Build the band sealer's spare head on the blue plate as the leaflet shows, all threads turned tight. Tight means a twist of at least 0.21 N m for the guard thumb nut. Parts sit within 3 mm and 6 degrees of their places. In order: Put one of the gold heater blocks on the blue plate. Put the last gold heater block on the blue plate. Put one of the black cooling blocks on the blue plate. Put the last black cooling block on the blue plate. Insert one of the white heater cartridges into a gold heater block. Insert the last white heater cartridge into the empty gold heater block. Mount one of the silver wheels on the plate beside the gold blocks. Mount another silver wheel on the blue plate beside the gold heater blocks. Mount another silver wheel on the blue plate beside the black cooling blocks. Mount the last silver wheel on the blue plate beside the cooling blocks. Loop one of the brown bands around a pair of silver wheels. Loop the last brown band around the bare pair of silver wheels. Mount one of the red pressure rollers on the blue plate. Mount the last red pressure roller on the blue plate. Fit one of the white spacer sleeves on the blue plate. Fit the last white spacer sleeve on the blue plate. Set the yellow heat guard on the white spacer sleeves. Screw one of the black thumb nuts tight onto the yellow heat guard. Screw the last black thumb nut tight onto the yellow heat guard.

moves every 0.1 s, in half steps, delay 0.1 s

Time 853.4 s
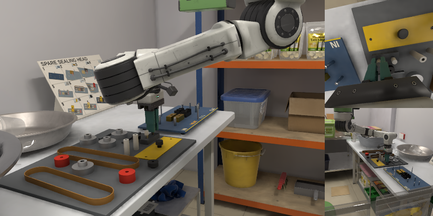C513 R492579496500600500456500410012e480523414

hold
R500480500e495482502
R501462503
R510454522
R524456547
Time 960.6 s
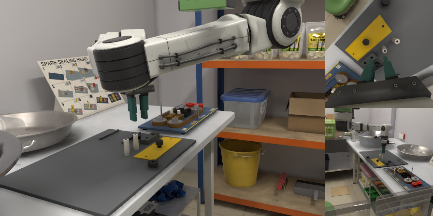C513 R481564477500600501417500445028e484513396

R491512481
R496504494
hold
hold
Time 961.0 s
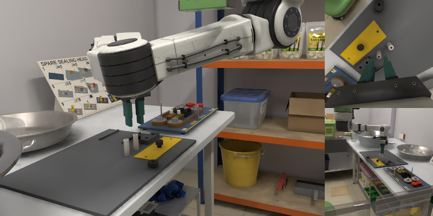C513 R480566473500600500417500445028e488514391

hold
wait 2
R500516500
R500532500
R502540501e504516500
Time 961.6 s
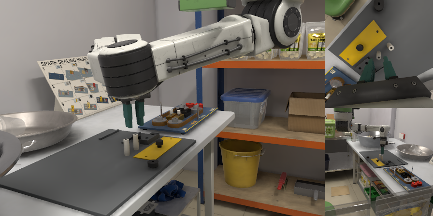C513 R480568473500600500417500445028e488515391

R501540503
R500538500
R500530500
R500516500
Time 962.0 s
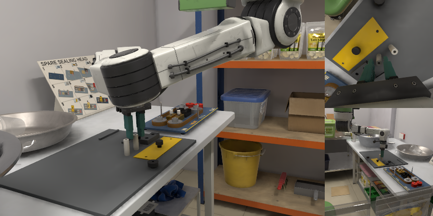C513 R480577473500600500417500445028e489519391

hold
hold
R500500500500500500480
hold
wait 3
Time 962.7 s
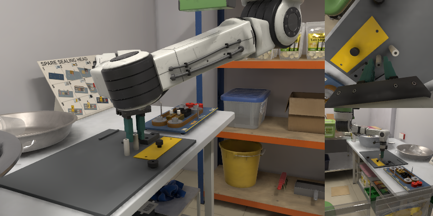C513 R479578473500600500417500445028e489521391

hold
hold
hold
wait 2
R502480501
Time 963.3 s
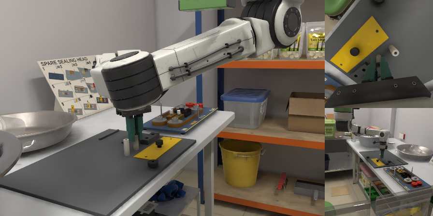C513 R479578473500600500417500445014e489521391

R503462503
R516460520
R534466543
R551470565e465486568
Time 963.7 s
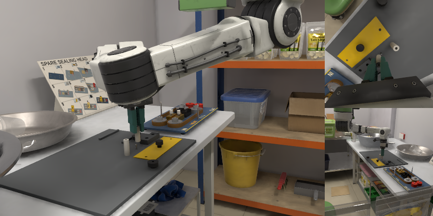C513 R482571476500600500417500445014e488518392

R562474580e461488588
R569474588e463494602
R568474590e469494609
R568476590e476492614
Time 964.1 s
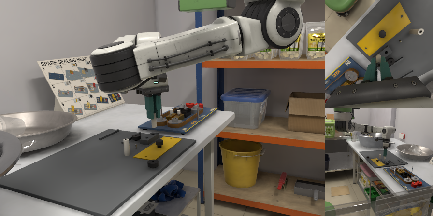C513 R495565494500600500417500445014e480516410

R568476590e483494617
R568476590e491488620
R570474591e495458620
R570476591e504454619
